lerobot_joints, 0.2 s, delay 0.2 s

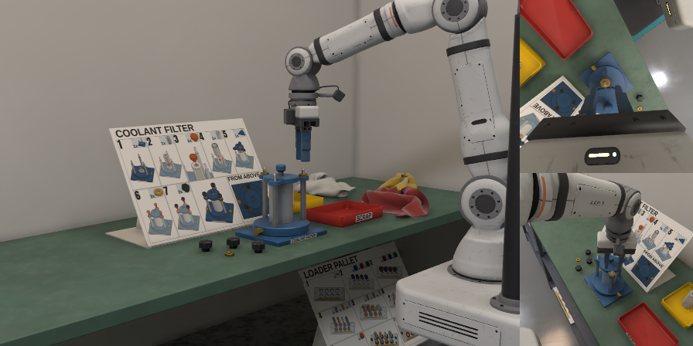R joints -18 6 106 1 68 -42, 473 138 193, -1 2 -100, -86 51 1, 32. Torso joints 415. Camera -603 1277 401, 72 -67 -16, -68 -73 -1
{"j1.pos": -18.0, "j2.pos": 5.8, "j3.pos": 106.1, "j4.pos": 1.0, "j5.pos": 68.2, "j6.pos": -42.0, "grip.pos": 29, "t1.pos": 414.8}

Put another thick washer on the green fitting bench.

{"j1.pos": -18.0, "j2.pos": 6.0, "j3.pos": 106.8, "j4.pos": 0.5, "j5.pos": 67.3, "j6.pos": -41.9, "grip.pos": 29, "t1.pos": 414.7}
